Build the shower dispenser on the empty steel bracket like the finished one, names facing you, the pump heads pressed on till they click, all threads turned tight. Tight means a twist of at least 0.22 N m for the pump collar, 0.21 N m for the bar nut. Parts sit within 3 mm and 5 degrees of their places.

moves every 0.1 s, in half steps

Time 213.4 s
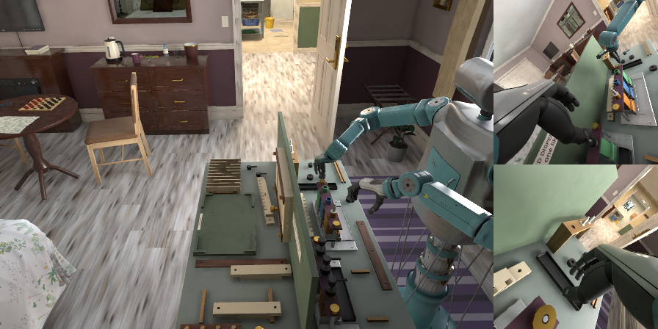C532 R583734595500600500477500597027t515526625i522568626m504567626e642672617 L591678468487598516564521426049t515485624i521421625m504421625e652641382

R502580560500536500500e505528487
R500564544500526502500
R500544526502516502500
R501530512
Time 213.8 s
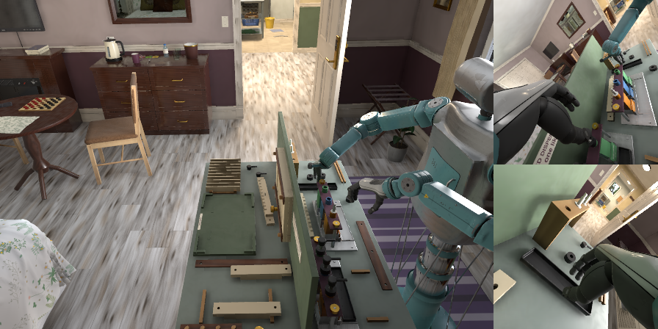C532 R584749605500600500499500600027t515526625i522568626m504567626e643677615 L591678468487598516564521426049t515485624i521421625m504421625e652641382

R500516502500502500500
R500510500
hold
hold
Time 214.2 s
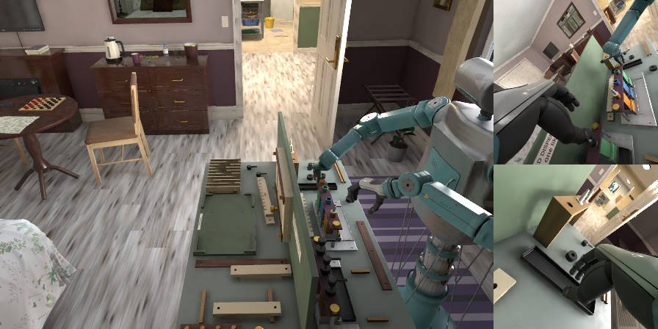C532 R584751605500600500499500600027t515526625i522568626m504567626e643678614 L591678468487598516563521426049t515485624i521421625m504421625e652641382

hold
R500518498t500503500i499497500m500498500
R500536496t500506499i499495499m500498499
R500544496t500503500m500497500
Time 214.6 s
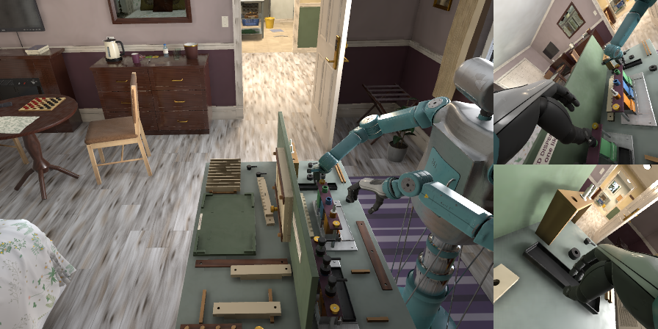C532 R583756605500600500499500600021t515529624i521564625m504566625e643680612 L591678468487598516564521426049t515485624i521421625m504421625e652641382

R500540498t500502499
R500530500t500504499i500497499m500498500
R500518500t500499500i500501500m500499500
R500510500t500503500i500499500m500499500
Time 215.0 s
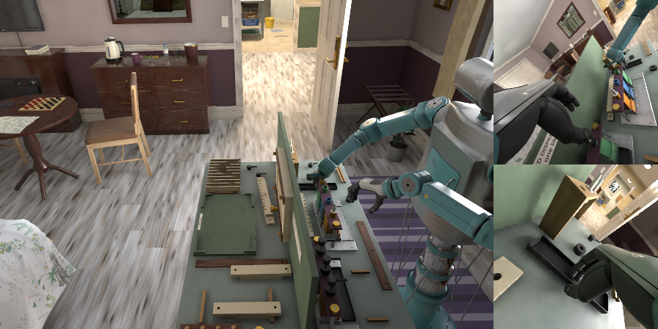C532 R583761604500600500499500600017t515531624i521563625m504564625e642683609 L591678468487598516563521426049t515485624i521421625m504421625e652641382

R500506500t500506499i500497499m501498499
Rt500500501i500500501m500499500
Rt500501500i501500500m500499500
Rt500503499i500498500m500497500
R500502500t500498500i500502500m500499500
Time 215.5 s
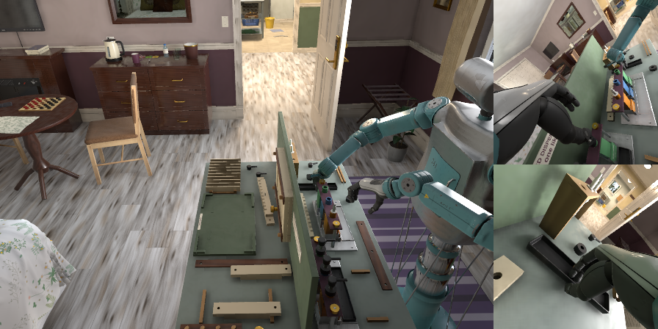C532 R583762605500600500499500600013t515534624i521561625m504562625e642683609 L591678468487598516563521426049t515485624i521421625m504421625e652641382

Ri500502501
Rm500502501
Rt500503501i500498501m500496501
Ri500496500m500495500
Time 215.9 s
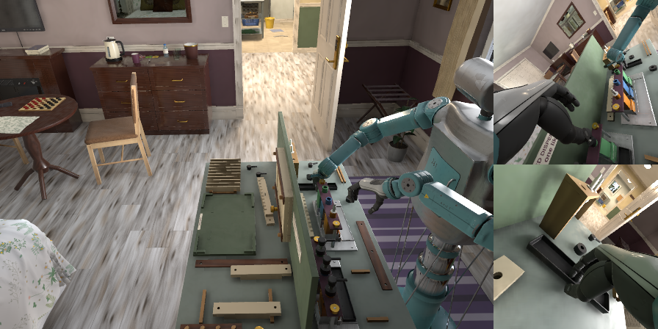C532 R583762604500600500499500600014t515532624i521561625m504561626e642683609 L591678468487598516563521426049t515485624i521421625m504421625e652641382

Rt500505500i500495500m500494500
Rt500506500i500494500m500494500
Rt500505500i500495500m500495500
Rt500500499i500494500m500495500
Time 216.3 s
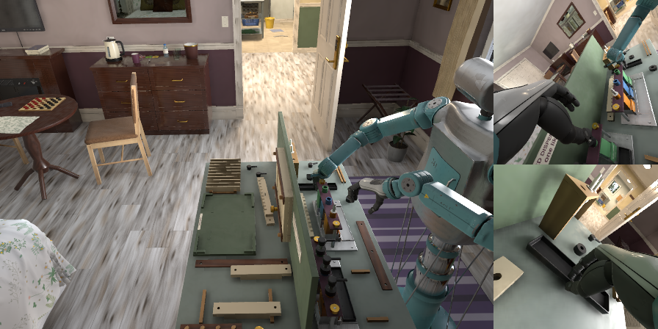C532 R583761605500600500499500600003t515537625i521555626m504554626e642683609 L591678468487598516563521426049t515485624i521421625m504421625e652641382

Rt500503499i500498499m500499499
Rt500507498i500497499m500499499
Rt501510497i500497498m500499499
Rm500498499
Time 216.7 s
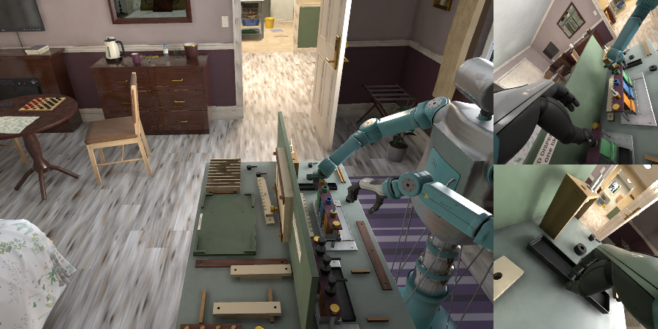C532 R583762604500600500499500600000t515538624i521553625m504553625e642683609 L591678468487598516564521426049t515485624i521421625m504421625e652641382

R502488500i500496498m500497498
R504462500500498500500m500497499
R525446490500492500500e516472541
R566452472500480500500t500507498e535472557
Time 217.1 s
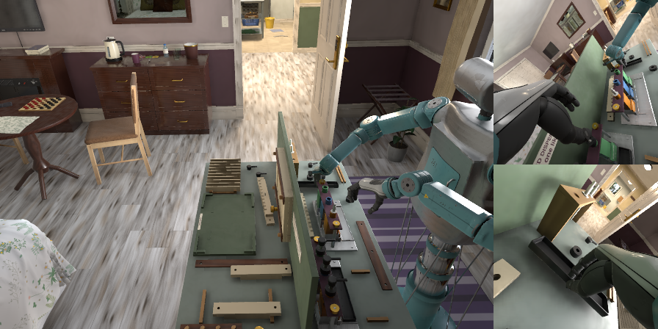C532 R584757604500600500498500600000t516540624i522554625m504553625e644680613 L591679468487598516564521426049t515485624i521421625m504421625e652641382

R597466459500470500500
R612476453500466498500
R614482451500464498500
R614484449500462498500
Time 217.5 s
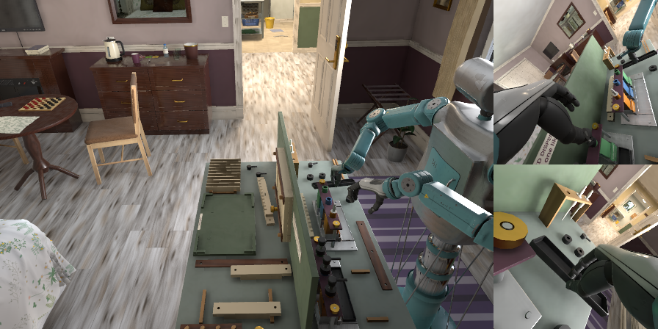C532 R608749594500600501473499596000t515539624i522554625m504553626e655677624 L591678468487598516563521426049t515485624i521421625m504421625e652641382

R607486442500458498500e532496519
R598488433500452498500
R577490425500448498500
R555496421500446498500m501496498
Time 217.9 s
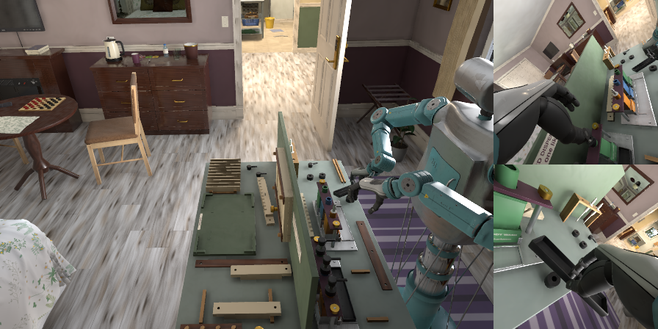C532 R628746580500600501442499581000t515539624i522554625m504553626e660678626 L591678468487598516563521426049t515485624i521421625m504421625e652641382

R529498421500444498500
R507500421502444498500e471518473
R483500421502444500500e459510468
R457500422500444500500e455500468
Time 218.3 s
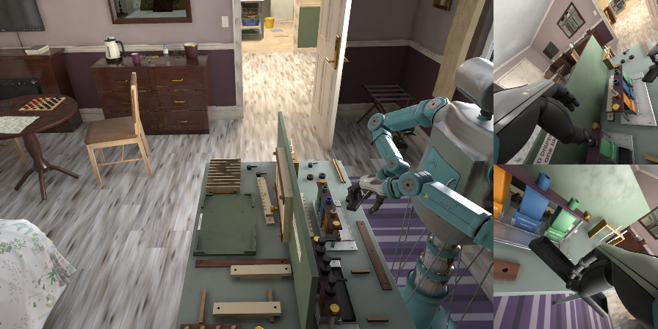C532 R630746563500600502414499551000t515539624i522554625m504553625e655682620 L591678468487598516564521426049t515485624i521421625m504421625e652641382

R433500422500446498500e451492468
R414500422500446498500e445484467
R411500428500450500500e449482469
R422500439500458500500e457482472
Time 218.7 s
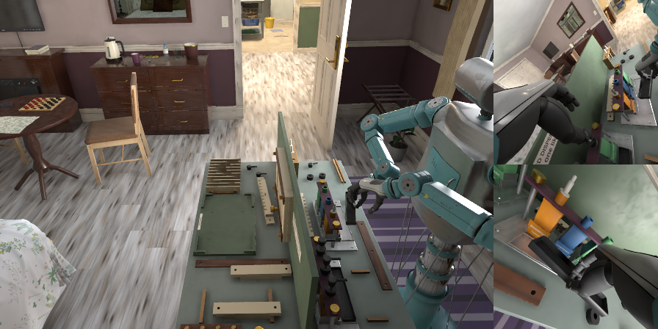C532 R614746547500600503401500514000t515539624i522554625m504553625e644680613 L591679468487598516564521426049t515485624i521421625m504421625e652641382

R444504457498470500500e472488479
R470514479498484500500e487496489
R487518493498494500500
R496514498
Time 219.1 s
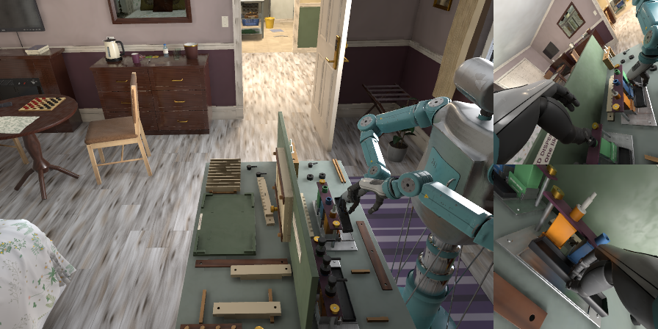C532 R606749541500600503400500499000t515539624i522554625m504553625e640679610 L591679468487598516563521426049t515485624i521421625m504421625e652641382

hold
R502502500
hold
hold
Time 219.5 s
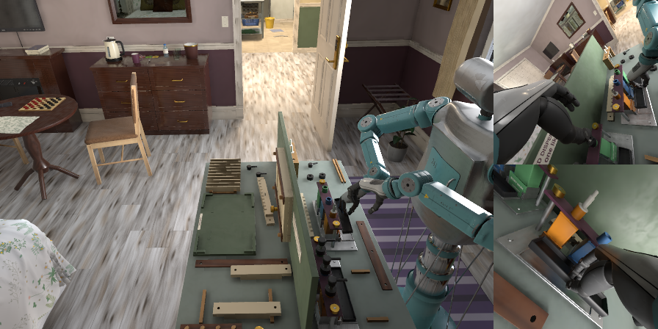C532 R606750541500600502400500499000t515539624i522554625m504553625e640679610 L591678468487598516563521426049t515485624i521421625m504421625e652641382

hold
R500512500502496500500
R502526500502494500500
R502530502502492498500
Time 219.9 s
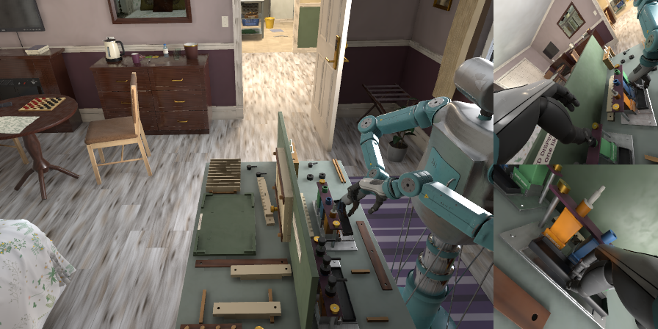C532 R606753541500600503400500496000t515539624i522554625m504553625e641680609 L591678468487598516564521426049t515485624i521421625m504421625e652641382

R500528502502492498500
R494518501
R488506497
R489500493
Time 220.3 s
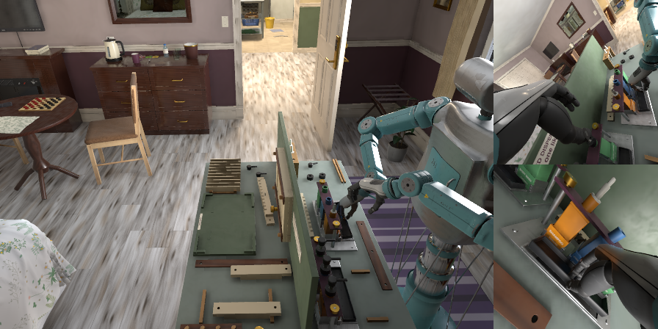C532 R605756541501600504400501493000t515539624i522554625m504553625e641681608 L591678468487598516564521426049t515485624i521421625m504421625e652641382

R497500488t501506498m500495497
R499502492498500500500
R500506498494500503500
R506510499495500513500
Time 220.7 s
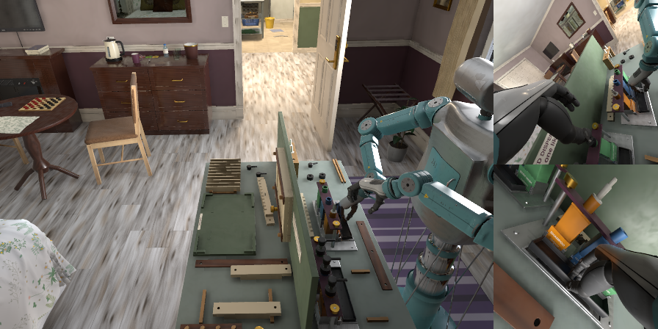C532 R605757540500600502400500493000t515538624i522553625m504552625e641682608 L591678469487598516563521426049t515485624i521421625m504421625e652641382

R510514501498500524500e518522500
R512514501499500530500e520526498
R512510501499500528500e522524496
R508506501500500518500
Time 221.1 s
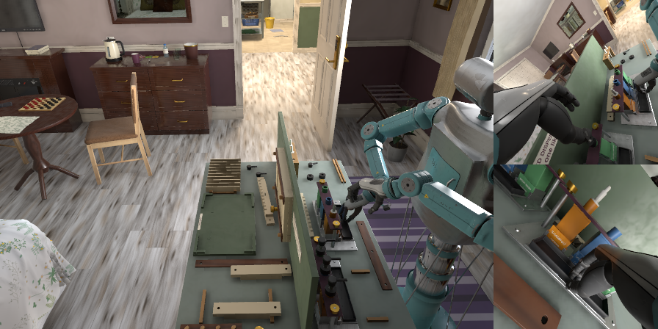C532 R606760540480598501402480493000t515539624i522553625m504552625e645686608 L591678468487598516563521426049t515485624i521421625m504421625e652641382

hold
hold
hold
Rt501504499i499498499m500498499
Rt500499500i500499500m500499500
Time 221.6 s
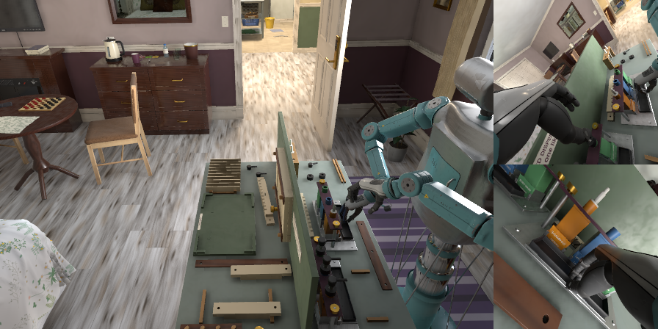C532 R606760540479598501403479493000t516539624i521553625m504552625e646687608 L591678468487598516564521426049t515485624i521421625m504421625e652641382

Ri500501500m500501500
R500502500t500498500i500502500m500502500
Rt500498500i500502500m500503500
Rt500497500i500503500m500503500
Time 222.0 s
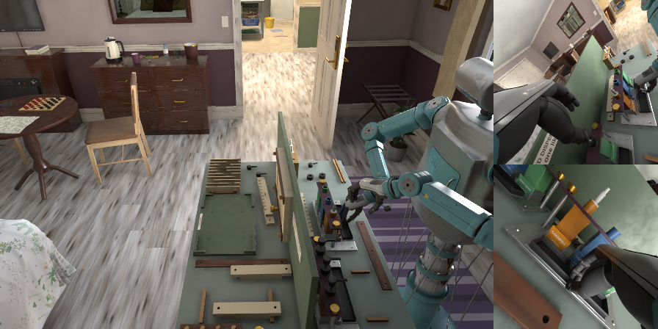C532 R606760540479598502402479493002t515537624i521555625m504554625e646687608 L591678468487598516564521426049t515485624i521421625m504421625e652641382

Rt500494500i500505500m500506500
Rt500493500i500505500
Rt500496500m500504500
Rt500499500m500502500
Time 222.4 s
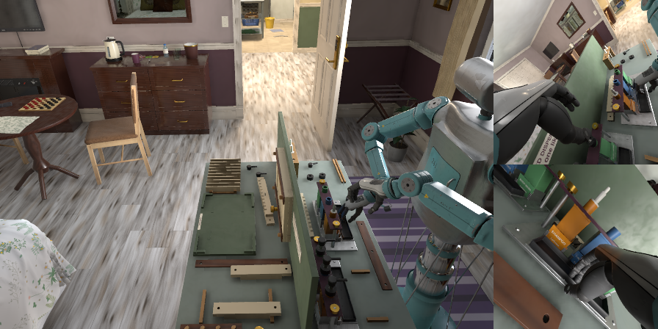C532 R607760540479598502402479493014t515531624i521560625m504560625e646687608 L591678468487598516563521426049t515485624i521421625m504421625e652641382

Rt500501500
hold
Rt500501500
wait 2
R500472504t500494500i500506500m500506500
R497442514
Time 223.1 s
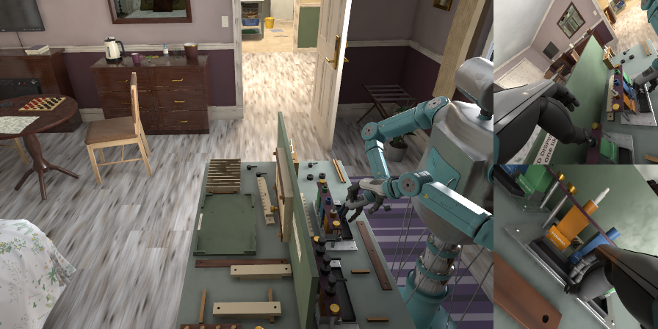C532 R607759540479598502402479493014t515532624i521561625m504561625e646686609 L591678468487598516564521426049t515485624i521421625m504421625e652641382

R492422543500496500500t500495500
R487414572500490500500e520420583
R484410588498488500500i500501500e537404593
R484410590498490500500e554402587
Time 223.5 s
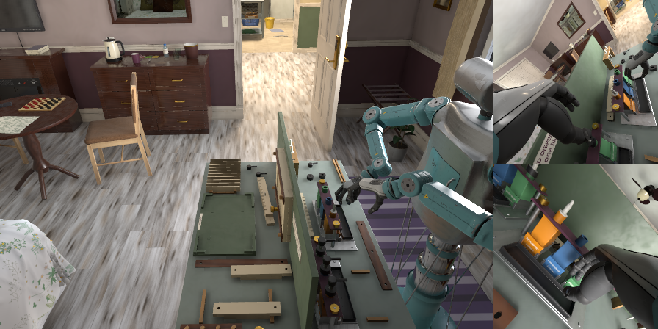C532 R604740553479598500403479488025t515526624i521567625m504567625e650671624 L591679468487598516564521426049t515485624i521421625m504421625e652641382

R482408590498490498500
R482408590498488498500
R484410590498490500500
R484412590500490500500
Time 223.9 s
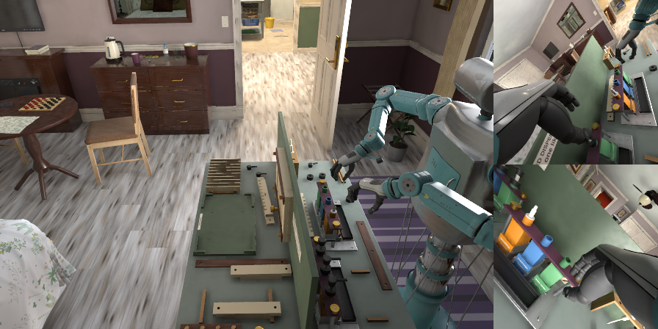C532 R601721572479598497404479480026t515526624i521567625m504567625e668652639 L591678468487598516563521426049t515485624i521421625m504421625e652641382

R485420580500490500500
R486432568498492500500
R490454547
R495472529500498500500
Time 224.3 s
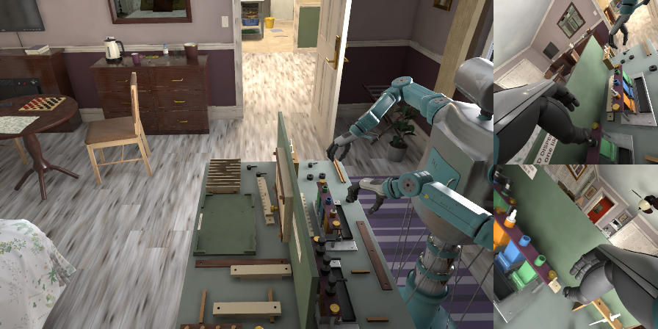C532 R598707586479598495405479475026t515526624i521567625m504567625e683644643 L591678468487598516563521426049t515485624i521421625m504421625e652641382

R497486514
R499492508500498500500
hold
hold
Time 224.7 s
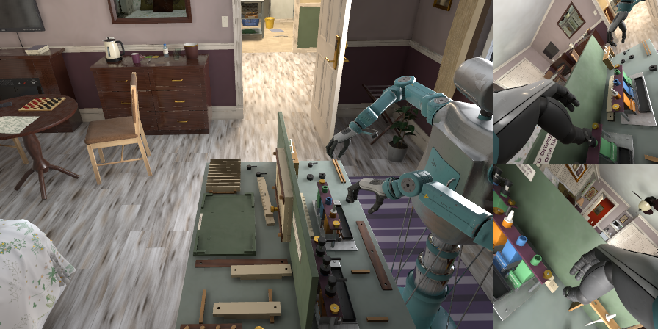C532 R598704589479598494406479474026t515526624i521567625m504567625e685643643 L591678468487598516564521426049t515485624i521421625m504421625e652641382

hold
B500497500
B499487500
B498473500
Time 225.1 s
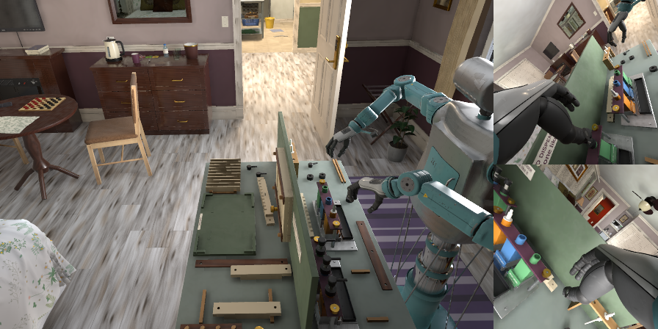C532 R598704591479598495406479474026t515526624i521567625m504567625e685643645 L591679471487598517563521426049t515485624i521421625m504421625e652641384

B498459500
B498449500
B497443500
B497441500
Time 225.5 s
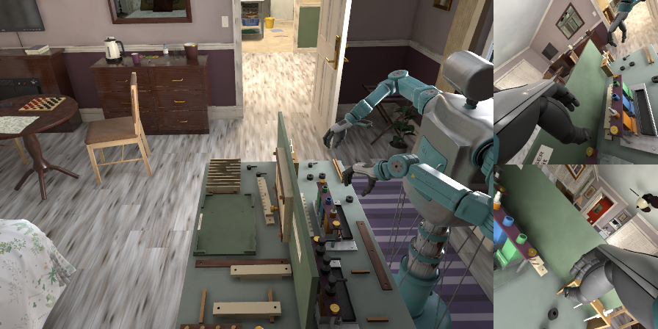C532 R599704615479598494406479474026t515526624i521567625m504567625e686643666 L592679495487598516563521426049t515485624i521421625m504421625e653641405

B497443500
B497450500
B497459500
B498471500
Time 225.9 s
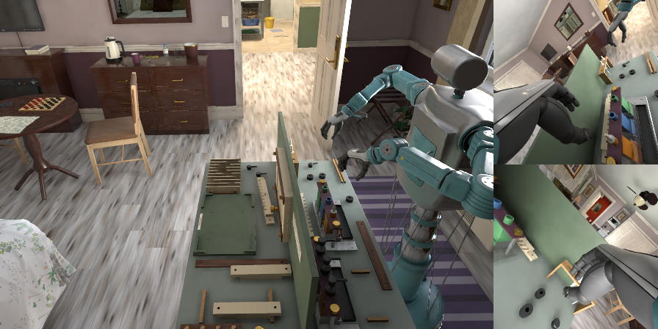C532 R600704637479598494406479474026t515526624i521567625m504567625e687643688 L593678516487598516563521426049t515485624i521421625m504421625e654641428

B499486500
hold
hold
R486498499500512498500 B500499500
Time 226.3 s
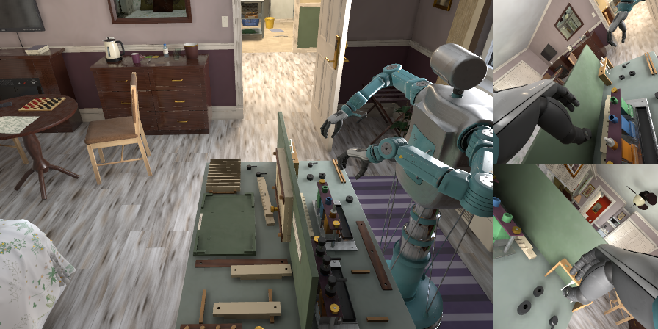C532 R600704637480598495406479475026t515526624i521567625m504567625e688643692 L593679517487598516564521426049t515485624i521421625m504421625e654641431

R473500509500524496500
R457502514499536494500
R445500511499546492500
R438498508501550492500
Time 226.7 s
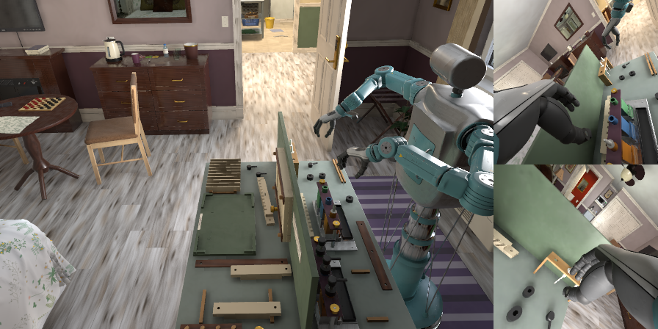C532 R590704641484599499401484503026t515526624i521567625m504567625e677645691 L593678518487598516564521426049t515485624i521421625m504421625e654641432

R439498510501552492500
R437500516499552492500
R437498516497552492500
R437498514497552492500e420500459
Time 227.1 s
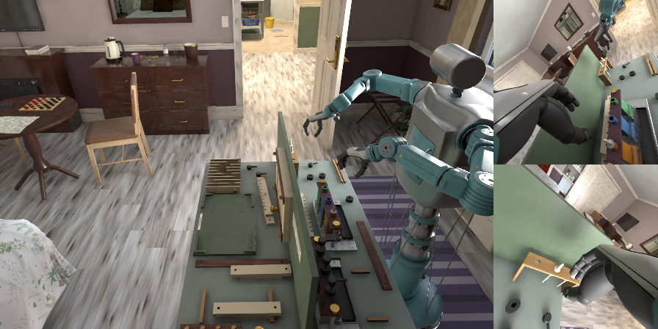C532 R577704644491600503409490540026t515526624i521567625m504567625e659648685 L593678518487598516563521426049t515485624i521421625m504421625e654641432

R437498512497552494500
R437500514497552494500
R439500516495552494500
R439500516495552494500
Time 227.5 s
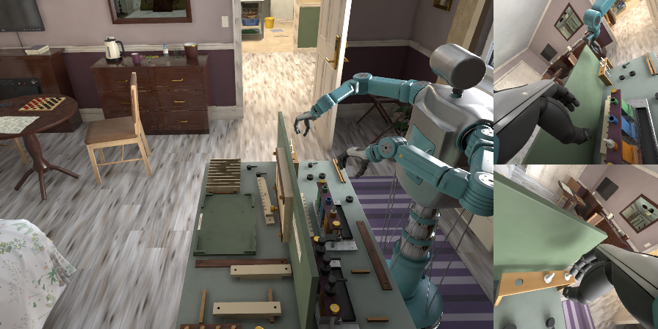C532 R564704647497600502431496572026t515526624i521567625m504567625e643648674 L593678518486598516564521426049t515485624i521421625m504421625e654641432

R441502512495550494500
R452520506498536496500
R468538503500520498500
R484540503500508500500
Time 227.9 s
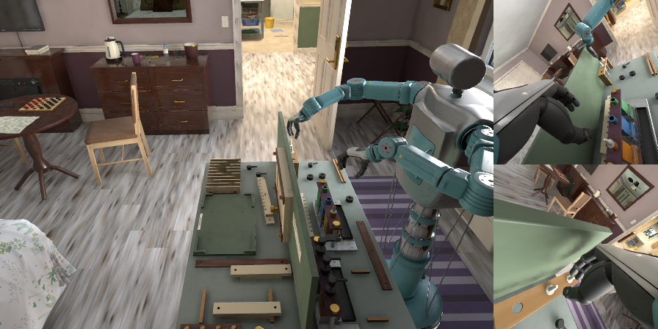C532 R555709648500600500449500586026t515526624i521567625m504567625e633651662 L593678518487598516563521426049t515485624i521421625m504421625e654641432

R494528503
R498516500
R500510498500500500500
R500504500
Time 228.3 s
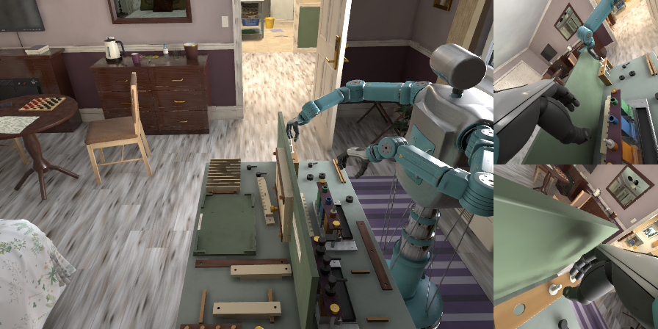C532 R555712648500600500449500586026t515526624i521567625m504567625e632653661 L593678518487598516563521426049t515485624i521421625m504421625e654641432

hold
hold
hold
R496524502
R494550503e495516488
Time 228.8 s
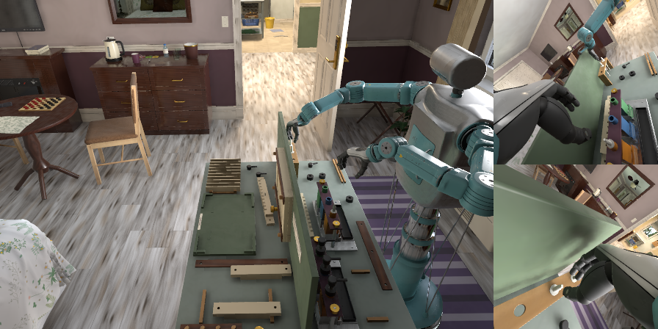C532 R555716649500600500449500586026t515526624i521567625m504567625e632654660 L593678518487598516563521426049t515485624i521421625m504421625e654641432

R496564502e497522486
R496560502e497524486
R498546500
R500530500
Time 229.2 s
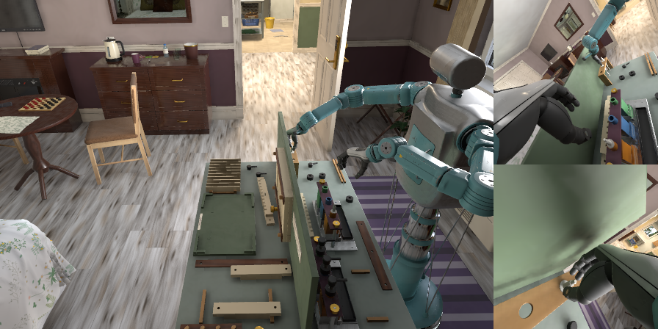C532 R554727649500600500449500586026t515526624i521567625m504567625e631659657 L593679518487598516564521426049t515485624i521421625m504421625e654641432

R500518500
R502510500
R500504500
hold
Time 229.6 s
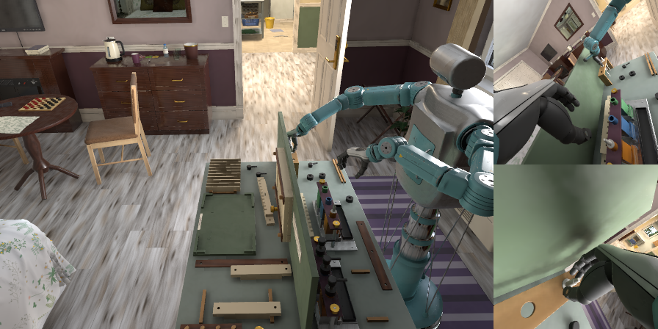C532 R554729649500600500450500586026t515526624i521567625m504567625e631660657 L593678518487598516563521426049t515485624i521421625m504421625e654641432

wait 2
Rt500505500i500496500m500496500
hold
Ri500496500m500496500
Rt500504500i500496500m500496500
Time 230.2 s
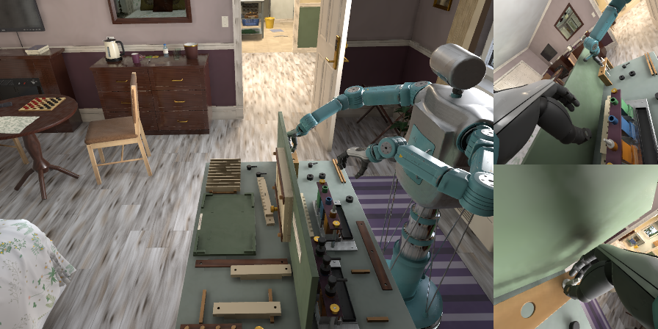C532 R554729649500600500449500586018t515530624i521563625m504563625e631660657 L593678518487598516563521426049t515485624i521421625m504421625e654641432

Rt500503500i500496500m500496500
Rt500504500i500496500m500496500
Rt500504500i500496500m500495500
Rt500504500i500496500m500495500
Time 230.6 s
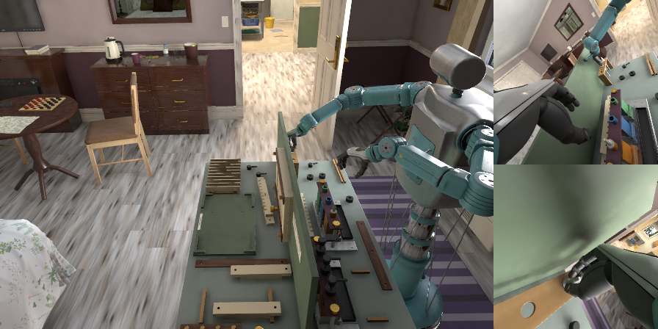C532 R554729649500600500449500586010t515534624i521559625m504558625e631660657 L593678518487598516563521426049t515485624i521421625m504421625e654641432

Rt500499500i500496500m500495500
Ri500495500m500495500
Ri500495500m500495500
Ri500495500
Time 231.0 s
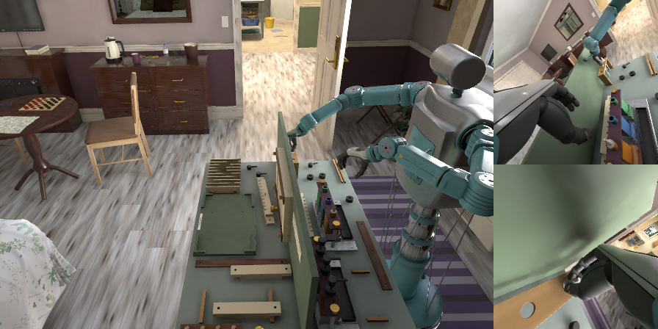C532 R554729649500600500449500586006t515532625i522554626m504553626e631660657 L593678518487598516563521426049t515485624i521421625m504421625e654641432

Rt500506499i499499499m500500499
hold
R500486500t500508498i499499499m500500499
R500462500t500506499m500498500
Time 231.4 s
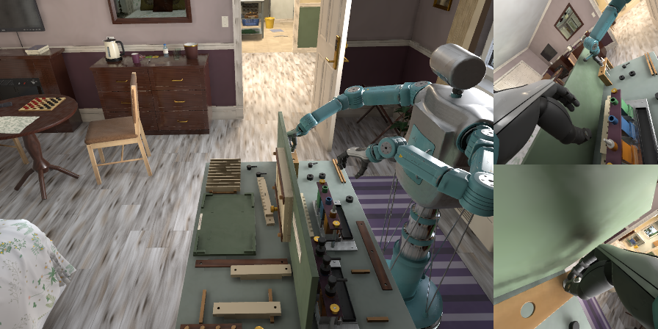C532 R554728649500600500449500586005t515534624i521555625m504554625e631660657 L593679518487598516563521426049t515485624i521421625m504421625e654641432

R500430500i500496499
R502402500m500497499
R500384500e504446518
R500378500e503442514
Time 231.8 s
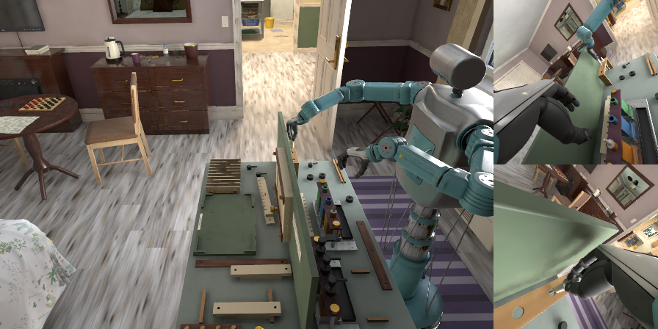C532 R554709649500600500449500586004t515535625i521554626m504553626e632651661 L593678518487598516563521426049t515485624i521421625m504421625e654641432

R507388487500494500500e503448512
R519408470500486500500e505460514
R529436443500474500500e509472513
R534468410500462498500
